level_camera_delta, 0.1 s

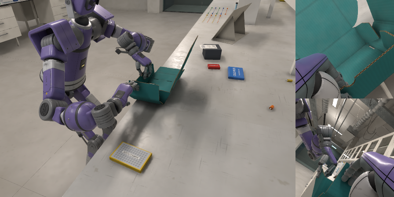R -90 492 773, 32 65 70, 28 -76 58, 55, tips 15 12 124, 21 81 126, 3 82 125, -12 82 122. L -31 523 1010, 5 100 -5, -88 7 47, 0, tips 16 -38 124, 21 -50 126, 3 -49 125, -12 -47 121. Base. Camera 1479, -1 55 83, 100 2 0

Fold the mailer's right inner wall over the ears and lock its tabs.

R534486514500497500501t500500500i500501500m500500500r500500500 L500500500500500500500t505459475i497528485m501509495r500502499 B500500500
